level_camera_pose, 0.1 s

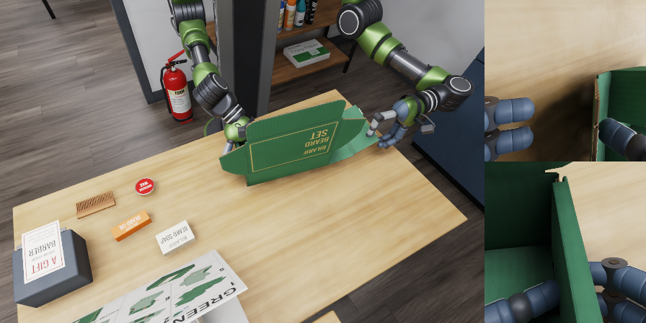R 11 663 426, 8 68 -72, -99 -3 -14, 4, tips 0 -11 126, 12 11 131, -12 11 129. L 371 612 499, -66 68 -32, -69 -71 -11, 44, tips 0 31 130, 12 -30 130, -12 -30 130. Base. Camera 1517, 1 82 57, 100 -1 0
R503666356508568428401497486004t500500500i500500500m500500500 L593653375434568468431429489044t500500500i500500500m500500500 B500500500

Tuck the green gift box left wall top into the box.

R503666356510567426401498485001t500504498i500492496m500496498 L583656373434567466432427489044i500499501m500499500
